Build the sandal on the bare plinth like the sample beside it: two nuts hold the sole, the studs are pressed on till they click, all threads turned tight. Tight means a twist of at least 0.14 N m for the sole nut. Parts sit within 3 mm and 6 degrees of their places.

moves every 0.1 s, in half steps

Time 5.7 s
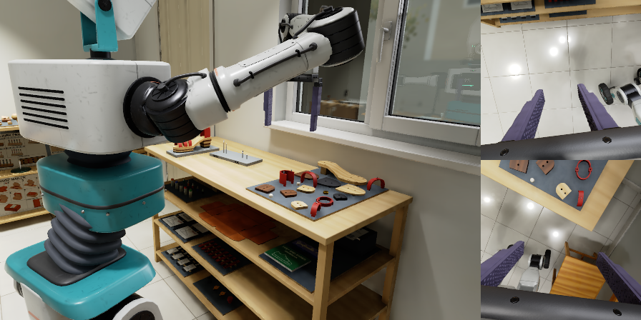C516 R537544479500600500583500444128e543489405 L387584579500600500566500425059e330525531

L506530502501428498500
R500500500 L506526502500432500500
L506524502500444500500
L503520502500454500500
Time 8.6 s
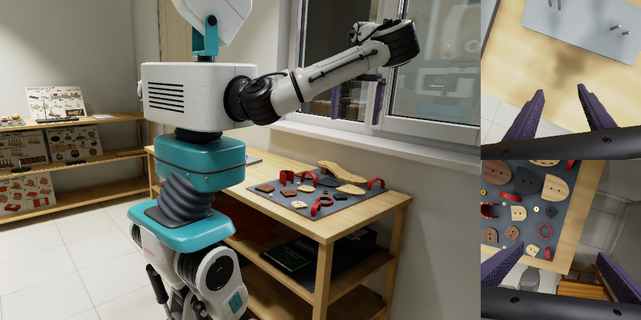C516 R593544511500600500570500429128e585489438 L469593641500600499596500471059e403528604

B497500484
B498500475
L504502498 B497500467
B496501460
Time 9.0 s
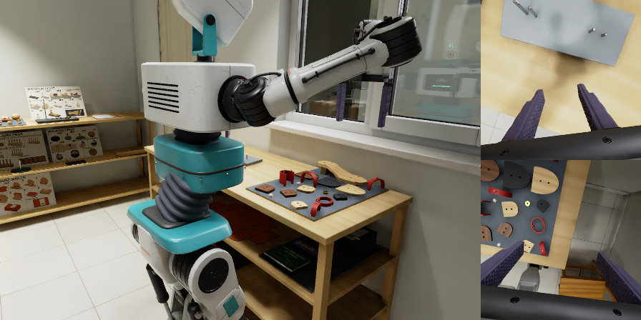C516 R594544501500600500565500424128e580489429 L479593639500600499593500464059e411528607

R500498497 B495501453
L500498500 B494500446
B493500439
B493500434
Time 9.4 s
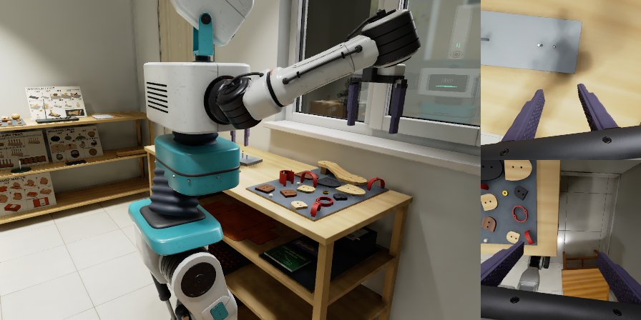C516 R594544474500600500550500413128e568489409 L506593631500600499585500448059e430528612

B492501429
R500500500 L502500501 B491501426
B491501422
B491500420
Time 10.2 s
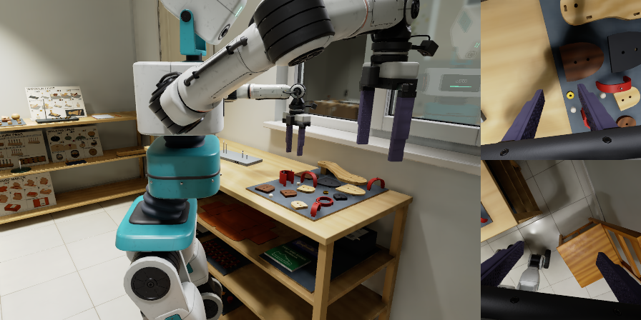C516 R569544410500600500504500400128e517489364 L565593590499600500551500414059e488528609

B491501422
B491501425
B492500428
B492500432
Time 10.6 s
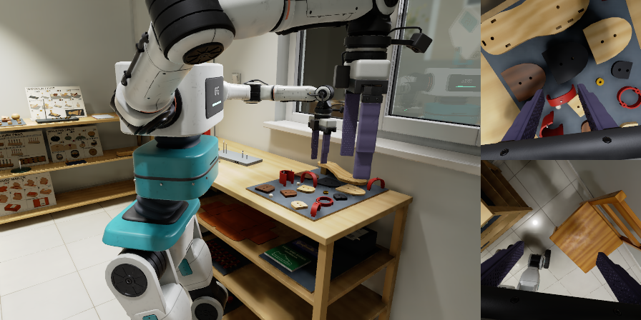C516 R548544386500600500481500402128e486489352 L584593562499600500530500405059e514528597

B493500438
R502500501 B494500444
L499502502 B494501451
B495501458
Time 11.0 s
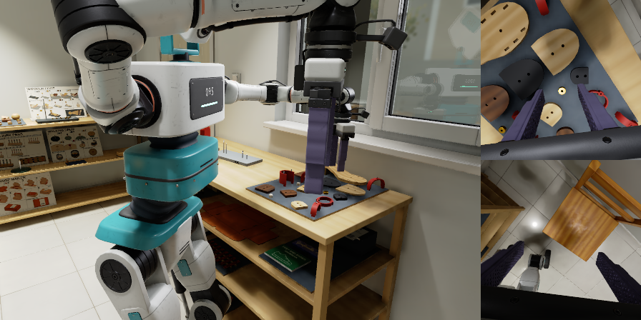C516 R530544371500600500466500406128e461489348 L593593539499600500514500401059e532528585

L499500502 B496500465
R502500501 B497500473
L500500500 B498500482
L500500503 B499500490
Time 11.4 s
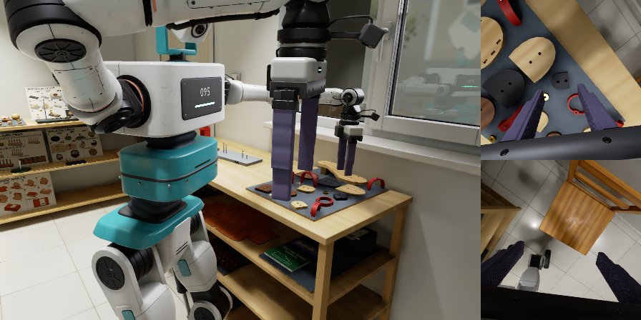C516 R521544366500600500459500409128e449489348 L596593529500600500507500400059e539528578

hold
R502500501
hold
hold
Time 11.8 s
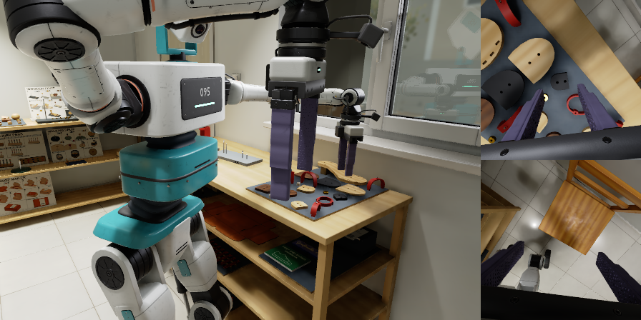C516 R521544366500600500459500409128e449489348 L597593529500600500507500400059e539528577

L499500502
hold
hold
hold
L497526500
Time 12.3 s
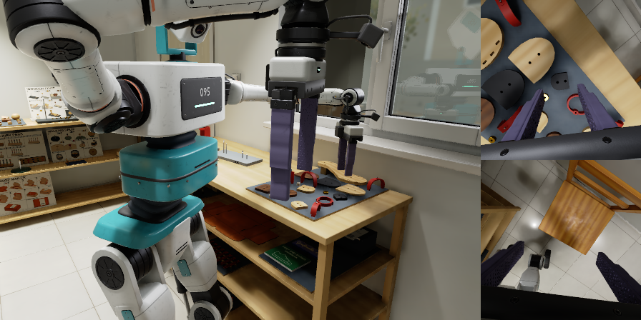C516 R521544366500600500459500409128e449489348 L597593529500600500507500400059e539528577

L495554504
L492570504
L492570504
L494556501
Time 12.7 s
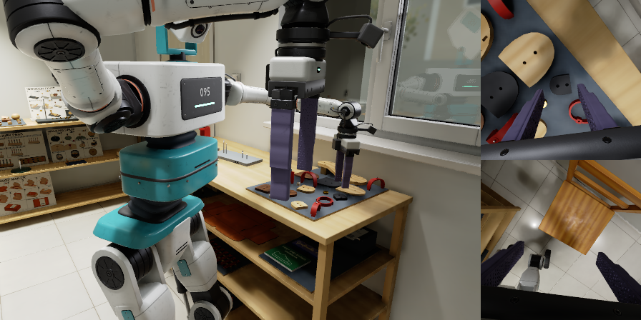C516 R521544366500600500459500409128e449489348 L595607530499600500507500400059e538532578

L497538500
L497520500
hold
L500500500
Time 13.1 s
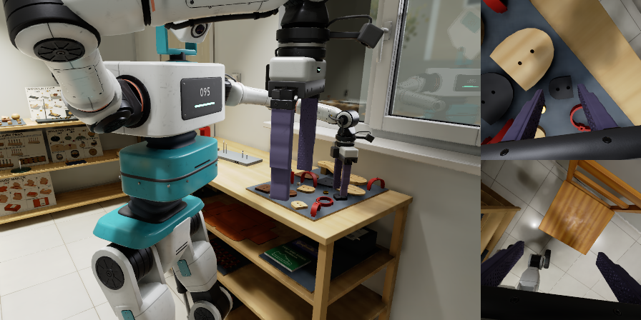C516 R521544366500600500459500409128e449489348 L594612530500600500507500400059e538533578

hold
L502502501
L502514501
L502528501
L500530500
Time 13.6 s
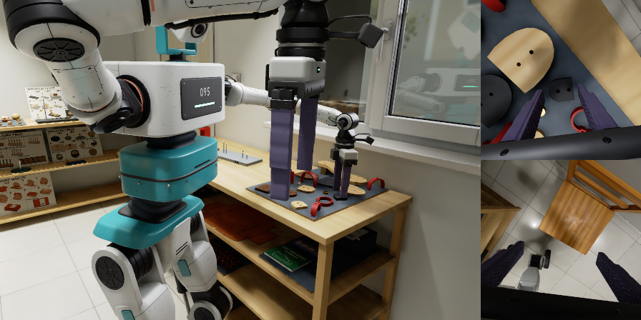C516 R521544366500600500459500409128e449489348 L595615530500600500507500400059e538534577

L500526500
L500514500
hold
L500502500500498500460
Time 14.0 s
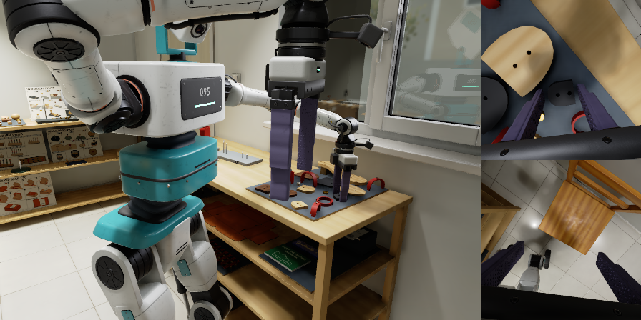C516 R521544366500600500459500409128e449489348 L595618530500600500507500400059e539535577

L500502500500498500460
L500502500500500500460
hold
hold
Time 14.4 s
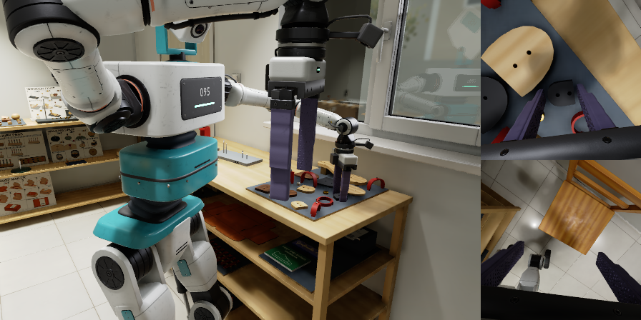C516 R521544366500600500459500409128e449489348 L595618530500600500508500400044e539535577

L500502500500500500460
L500502500500500500490
L500502500500500500490
L500502500500500500490
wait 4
L500476500
L500446500
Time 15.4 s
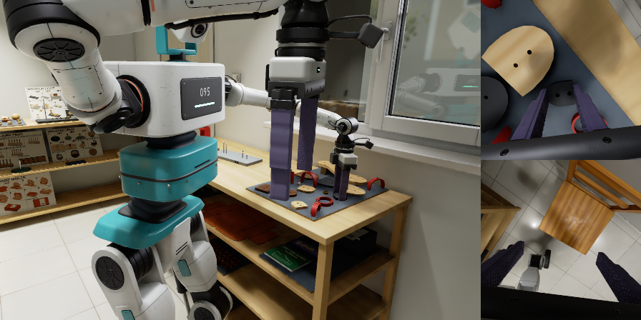C516 R521544366500600500459500409128e449489348 L595617530500600500507500400043e538535577

L501416498
L496402505
L487408530500494500500
L471430561499488502500
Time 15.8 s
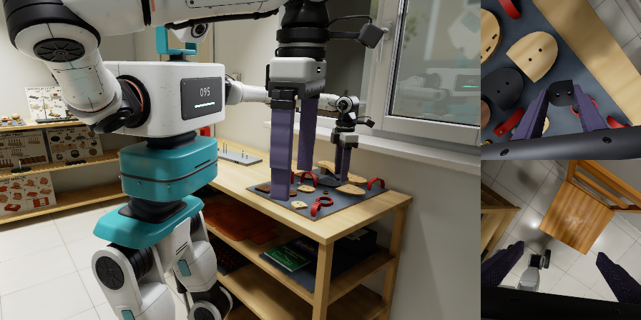C516 R521544366500600500459500409128e449489348 L594597532501600500509500400043e536529581

L456462587499484502500
L448488604500482503500
L446502610500480503500
L444502611500480500500
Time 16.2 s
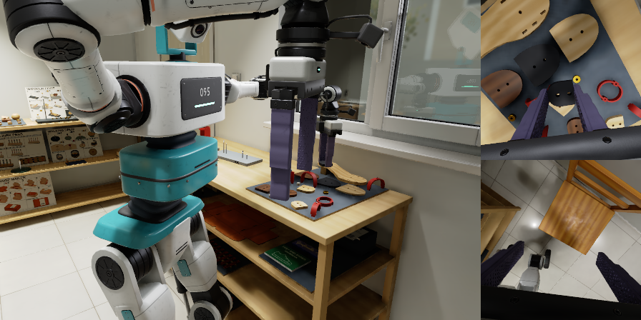C516 R521544366500600500459500409128e449489348 L583593554500600499523499403043e519523594

L444502611500480500500
L444500611502480501500e413476534
L444500611502480501500e415478525
L446500610500480500500
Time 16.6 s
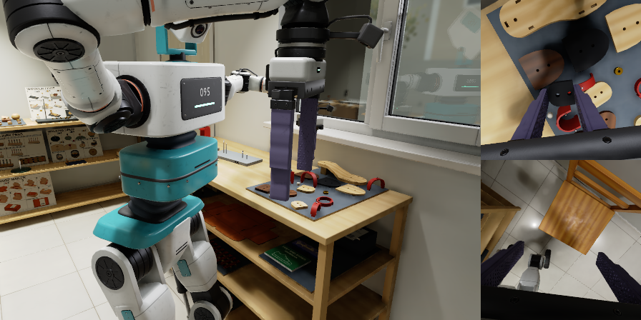C516 R521544366500600500459500409128e449489348 L572593575500600500535499406043e500516602

L444502611502480501500
L446500612502480501500
L446500612502480501500e439486504
L444502611500480500500e448496502
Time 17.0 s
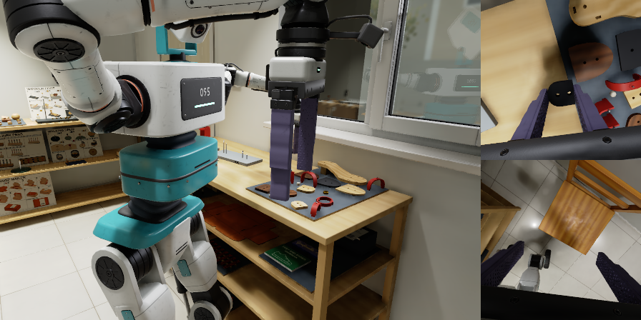C516 R521544366500600500459500409128e449489348 L560593599500600500549500413043e485512603

L446502610500480500500
L446500610502480501500
L447500608502480501500
L451500603502480501500
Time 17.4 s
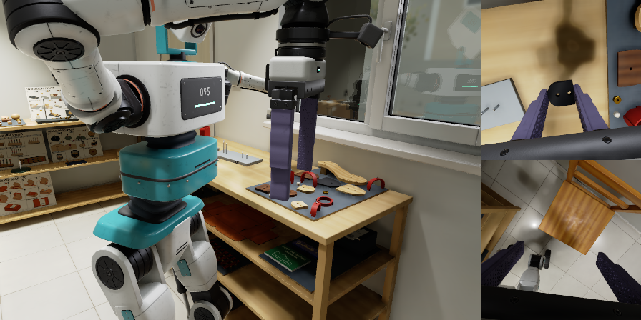C516 R521544366500600500459500409128e449489348 L547593626500600499563499423043e477510603

L456500587502484501500e490506500
L463500570503488500500e493514502
L475500552503490500500e499508502
L483500535502494501500
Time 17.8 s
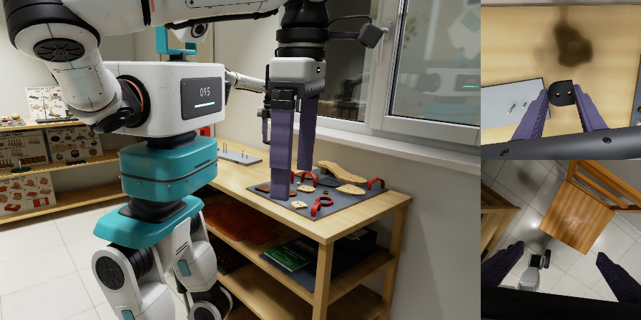C516 R521544366500600500459500409128e449489348 L538593642500600500571500430043e476512603

L492500517
L498500506500498500500
hold
hold
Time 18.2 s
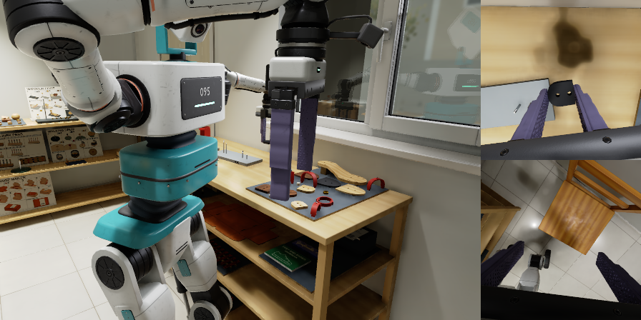C516 R521544366500600500459500409128e449489348 L537593644500600500572500431043e476512603

B500500499
B500500489
B500500472
R498500499 L502500497500502500500 B500500456
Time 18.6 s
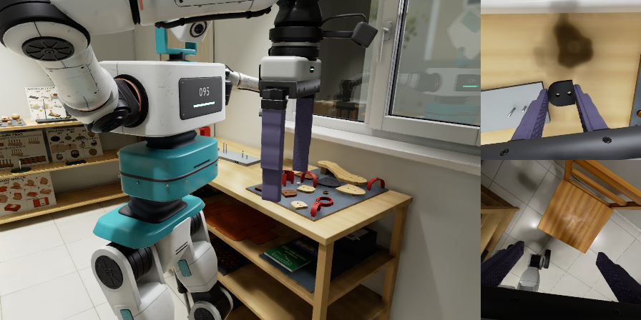C516 R516544364500600500455500411128e444489348 L544593641500600499570500428043e481512602

B500500451
R498500499 B500500457
B500500473
B498500492
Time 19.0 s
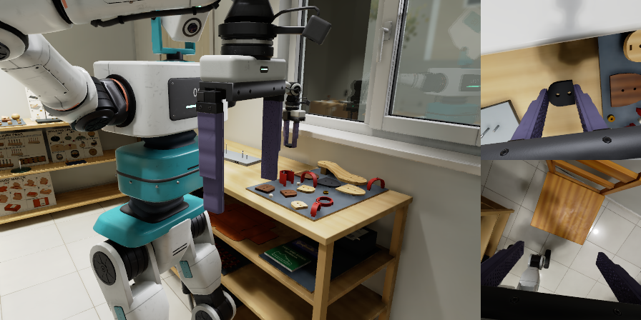C516 R502544356500600500445500417128e428489349 L563593627500600500560500420043e496512597

R503500502 L498500503 B490500504
B477500509
B465500511
B454499514
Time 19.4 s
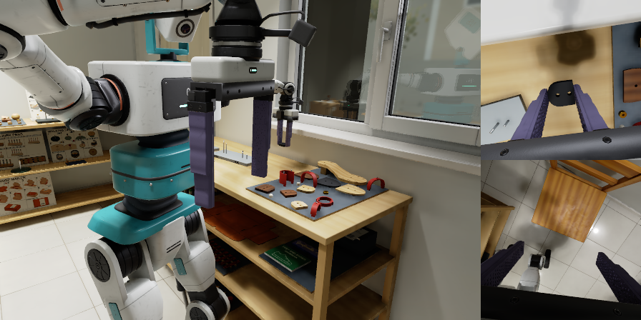C516 R499544360500600500446500416128e424489354 L556593632499600500561500421043e486512603

R497498500 B446499516
B441499518
B438499519
B437499520
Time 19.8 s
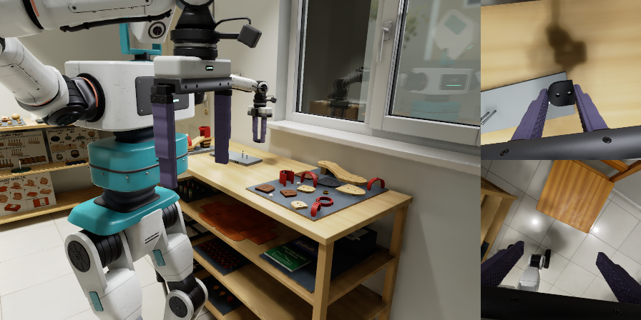C516 R482544378500600500451500413128e409489366 L523593653500600500565500424043e458512618

R500500500 B439499519
B443499518
B450499515
B460499513
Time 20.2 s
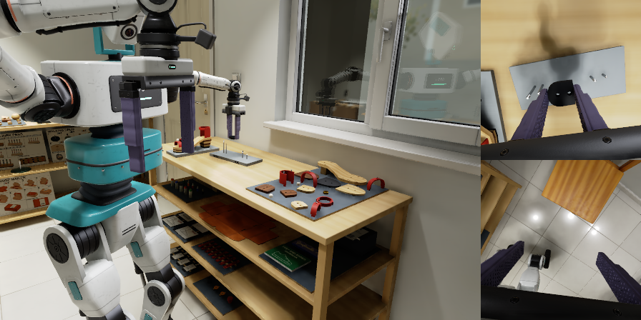C516 R467544392500600500455500411128e393489378 L494593669500600499569500428043e429512632

B471500509
B483500506
hold
hold
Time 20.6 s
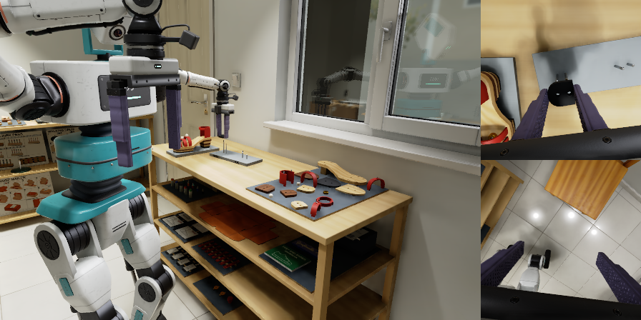C516 R460543399500600500457500409128e388489382 L480593677500600499571499429043e418512636

hold
hold
hold
hold
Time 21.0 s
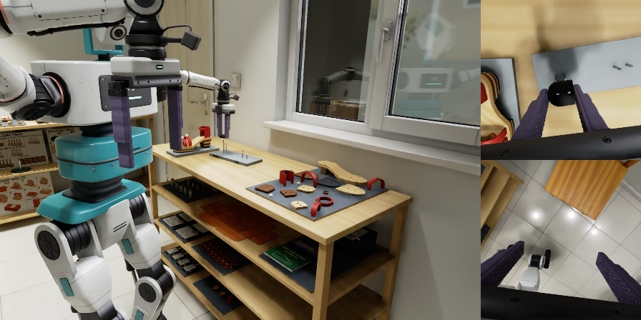C516 R460544398500600500457500410128e388489381 L481593676500600500571500429043e419512636

hold
L504508508
L508516516
L509520512
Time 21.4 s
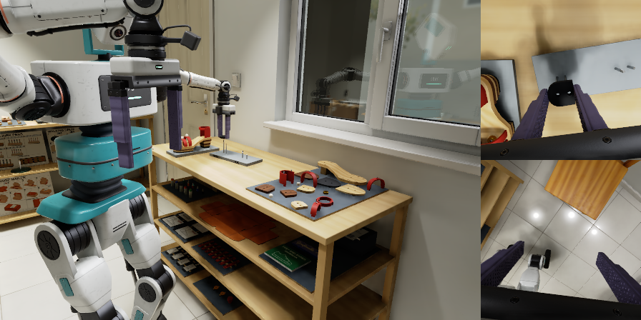C516 R460544398500600500457500410128e388489381 L482595678500600499571499429043e421513636

L505516506
L500508503
hold
hold
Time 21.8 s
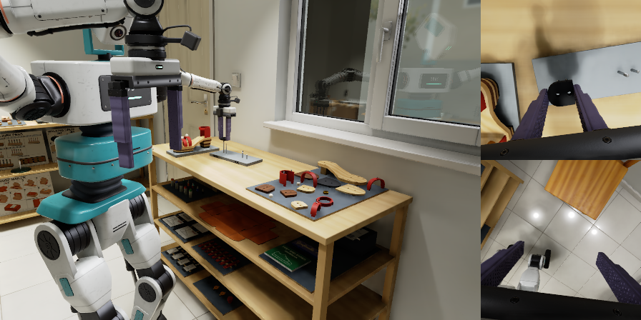C516 R460544398500600500457500410128e388489381 L482597679500600500571500429043e422514636

L500500500
hold
L500506500
L500512500
L502520501
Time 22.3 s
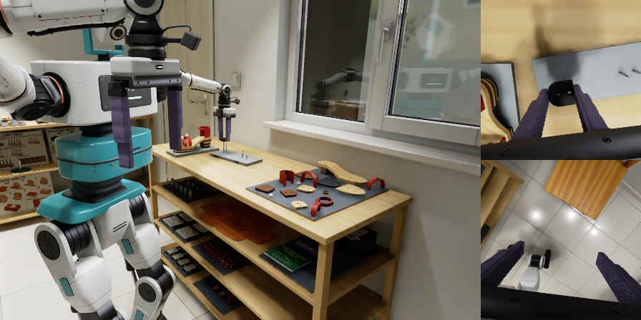C516 R460544398500600500457500410128e388489381 L482599679500600500571500429043e422514636

L500528500
L500534500
L500538500
L500540500
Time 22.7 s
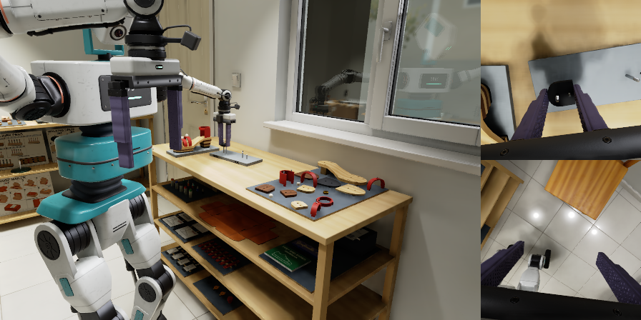C516 R460544398500600500457500410128e388489381 L482607679500600500571500429043e424516637

L500540500
L500538500
L500534500e507516500
L500526500e503514500
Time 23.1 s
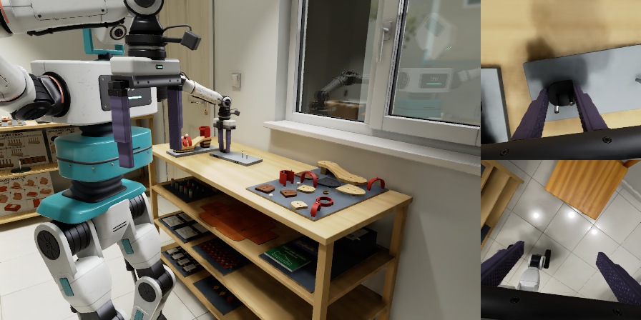C516 R460544398500600500457500410128e388489381 L482615679500600499571500429043e426519637

L500518500
hold
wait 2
L500502500
L500500500500500500510
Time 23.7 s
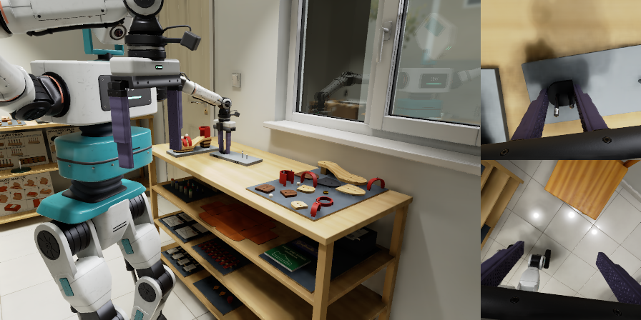C516 R460544398500600500457500410128e388489381 L482616679500600500571500429043e427520637

hold
hold
hold
L500496500
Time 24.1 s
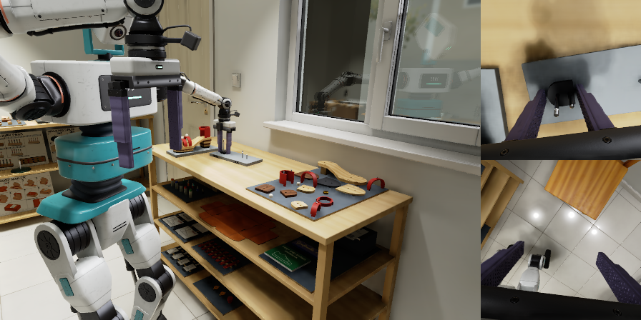C516 R460544398500600500457500410128e388489381 L482616679500600500571500429053e427520637

L500474500
L500448500
L498422499
L501404496500500500511e474472498
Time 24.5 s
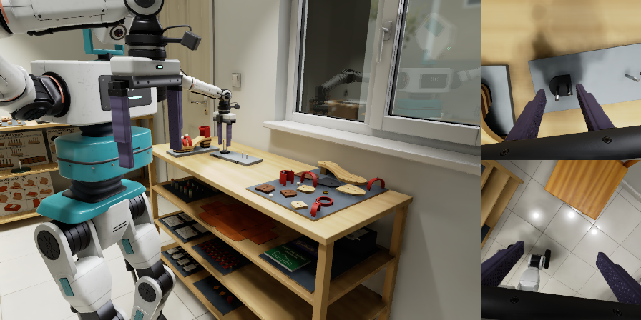C516 R460544398500600500457500410128e388489381 L482603679500600500571500429053e424516637

L510406475500502500500
L522422449499504502500
L534454417499506502500
L542486396500508500500
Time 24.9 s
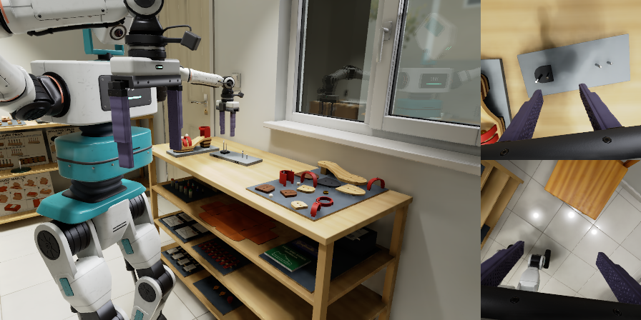C516 R460544398500600500457500410128e388489381 L488589665500600501568500427064e420510636

L547500387498510499500e507500500
L546500384497510500500e514506501
L546500384497510500500
L546502384499510502500
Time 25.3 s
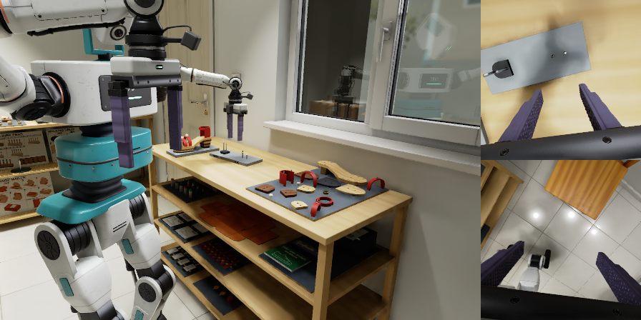C516 R460544398500600500457500410128e388489382 L497589644500600500563500423064e423510636

L548502385497508500500
L547500387498508499500
L545500386498510499500e559520495
L545500386500510500500e566528493
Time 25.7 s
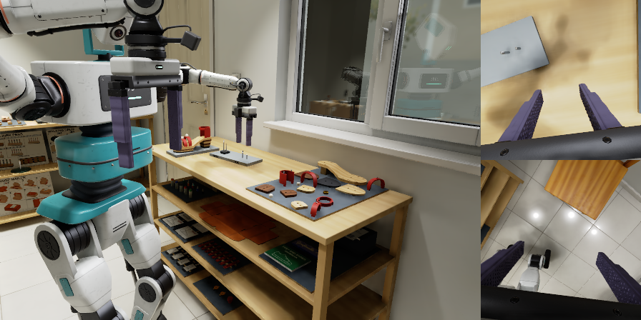C516 R460544398500600500457500410128e388489382 L508589616500600500557500418064e434512635

L547500387500510500500
L547500387497510500500
L545500386497510500500
L547500387500510500500
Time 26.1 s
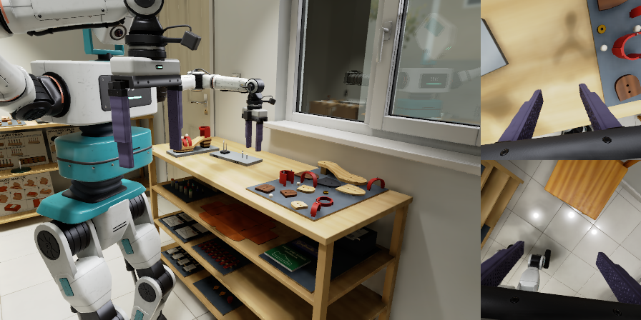C516 R460544398500600500457500410128e388489381 L518589591500600500551500414064e452518631

L547502387500508500500
L547500387498508499500
L547500387498510499500
L547500387498510499500
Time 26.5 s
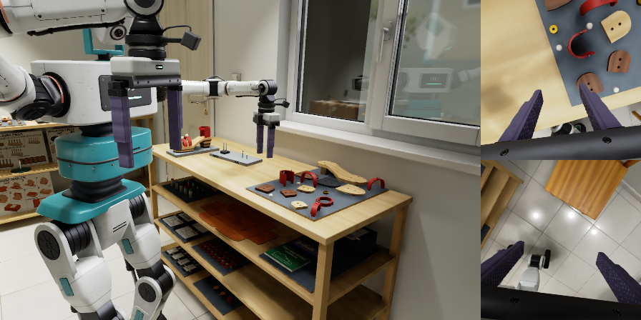C516 R460544398500600500457500410128e388489381 L529589566499600500545500411064e472526619

L547500387500510500500
L545500386501510498500e572516414
L545500386500510497500e565508409
L547500387500508497500
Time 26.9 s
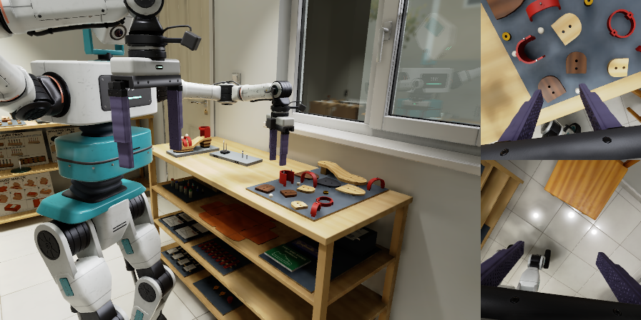C516 R460544398500600500457500410128e388489381 L538589544500600500539500408064e488530600

L547500387498508499500
L547500387498510499500
L545508393498510499500
L541518401500508497500
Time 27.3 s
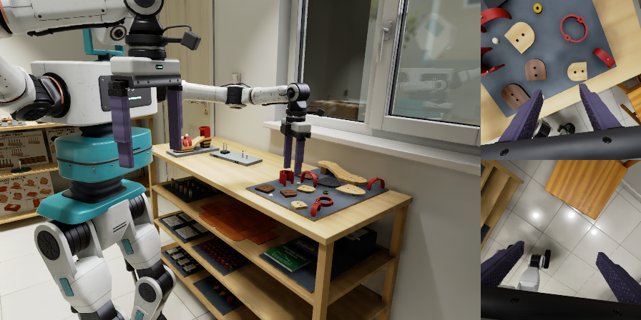C516 R460544398500600500457500410128e388489382 L549590517499600500532500405064e498531575

L530548432500506497500
L517574465
L509584489
L504576498
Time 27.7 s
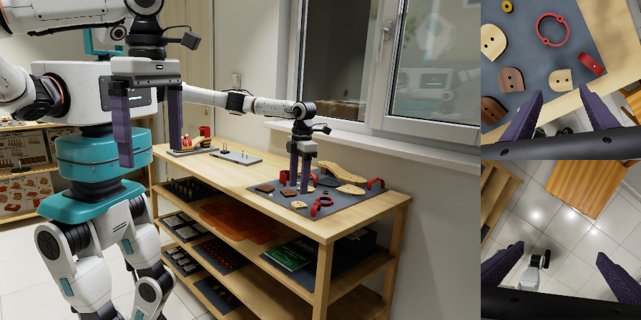C516 R460544398500600500457500410128e388489382 L552605510499600500530501405064e499536563

L502558501
L500540500
L502520501
hold
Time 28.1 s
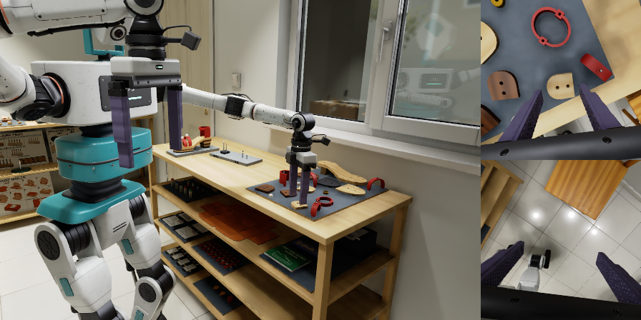C516 R460544398500600500457500410128e388489382 L552612510500600500530500405064e498540562

hold
hold
L502516501500502500500
L506530502
L503532502
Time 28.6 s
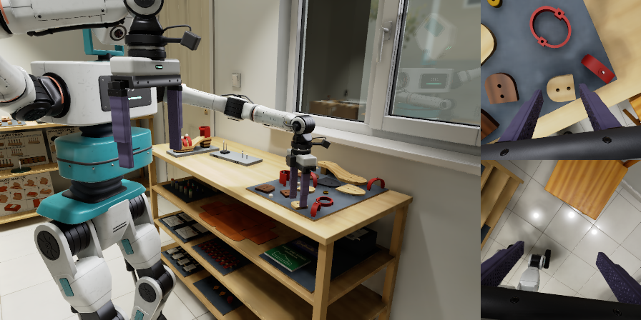C516 R460544398500600500457500410128e388489382 L552615510500600500529500404064e498541561

L502524501
L500514500
L500506500
hold
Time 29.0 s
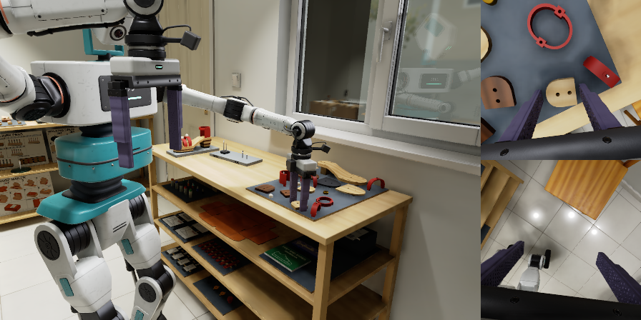C516 R460544398500600500457500410128e388489382 L553618510500600500529500404064e498542561

L500502500500500500460
L500502500500500500460
L500502500500500500460
hold
L500502500498500499460
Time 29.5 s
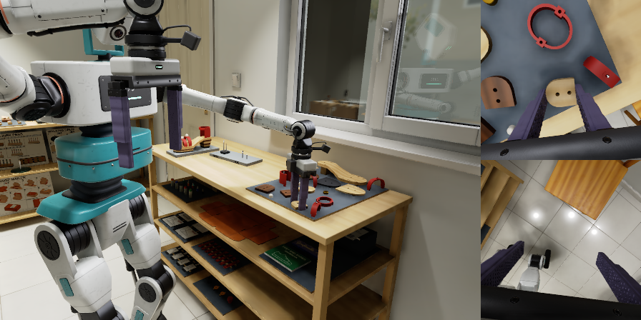C516 R460544398500600500457500410128e388489382 L553618510500600500529500404049e498542561

L500502500500500500490
L500502500500500500490
L500502500500500500490
hold
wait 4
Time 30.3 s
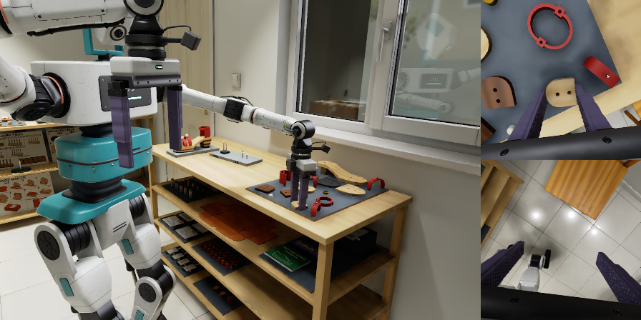C516 R460544398500600500457500410128e388489382 L553618510500600500529500404049e498542561

L500478500
L500448500
L503418500
L499402504
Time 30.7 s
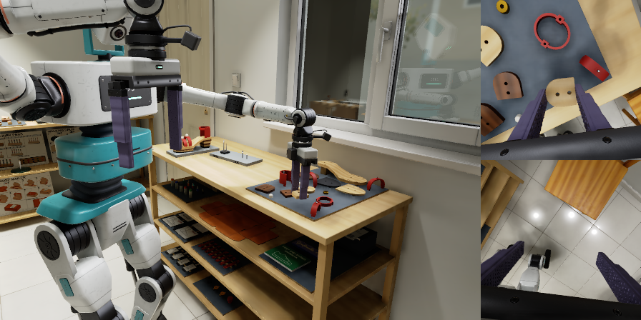C516 R460544398500600500457500410128e388489382 L553606510500600500529500404049e499538563

L486406527500498500500
L476426557500494500500
L466460587500492503500
L457486605500492503500
